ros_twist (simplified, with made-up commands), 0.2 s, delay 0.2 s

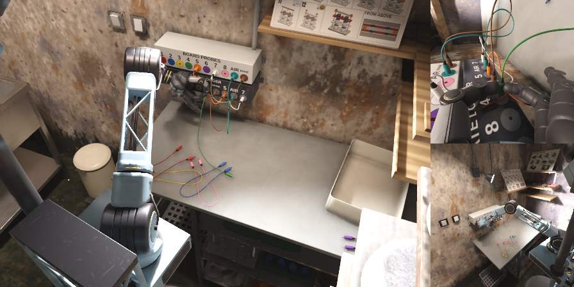R 825 238 237, 35 -85 -40, -7 40 -91, 4, tips 0 -16 157, 30 94 176, 0 12 159, -30 95 176. Base. Camera -249 -486 1239, 59 37 -72, 52 -85 -2

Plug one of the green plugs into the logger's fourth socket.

twist: {linear: {x: 0.008, y: 0.006, z: 0.004}, angular: {x: 0.00, y: -0.01, z: 0.02}}
gripper: {position: 0.000}
thumb: {thumb_x: 0.000, thumb_y: 0.000, thumb_z: 0.000}
index: {index_x: 0.000, index_y: 0.000, index_z: 0.000}
middle: {middle_x: 0.000, middle_y: 0.000, middle_z: 0.000}
ring: {ring_x: 0.000, ring_y: 0.000, ring_z: 0.000}
cmd_vel: {linear: {x: 0.000, y: 0.000}, angular: {z: 0.00}}
